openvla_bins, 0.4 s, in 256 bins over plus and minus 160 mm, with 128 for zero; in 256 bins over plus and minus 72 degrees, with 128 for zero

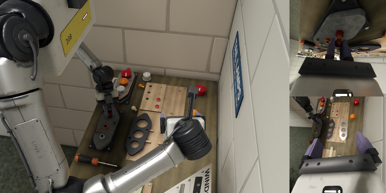R 104 69 831, -4 -18 98, 100 -4 3, 94. L -161 70 1292, 11 94 32, 94 -20 27, 18. Camera 1010, -1 -72 -70

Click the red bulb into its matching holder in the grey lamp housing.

128 128 128 128 128 128 255 128 133 133 128 128 128 0
